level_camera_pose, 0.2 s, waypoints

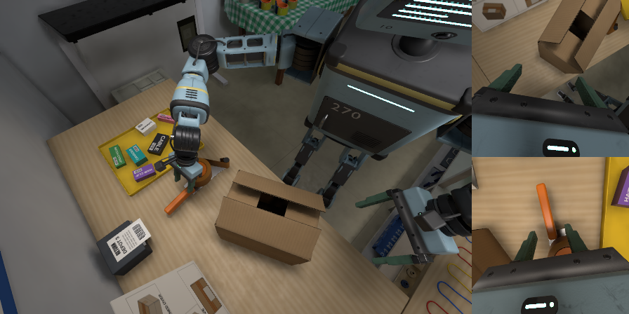R -181 687 306, -21 94 -26, -76 0 64, 55. L 296 473 101, -50 87 0, 1 0 100, 107. Base. Camera 782, 0 85 52, 100 0 0
R455672326479594474424500564055 L574618275450587500501500600107 B500500500

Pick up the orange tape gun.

R455672327479594474424500565055
